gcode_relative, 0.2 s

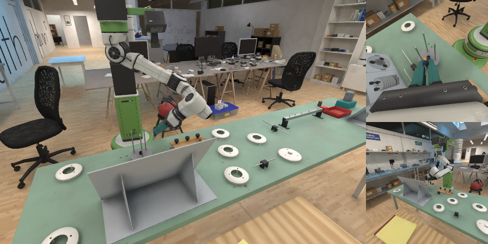R 740 139 183, -27 -71 -65, -93 36 0, 13. Base. Camera 1509 46 616, -86 24 -45, 27 96 0

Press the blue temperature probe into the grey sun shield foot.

G91 G1 X-10.2 Y-27.4 Z-23.8 A-0.4 B0.2 C0.0 S0.0
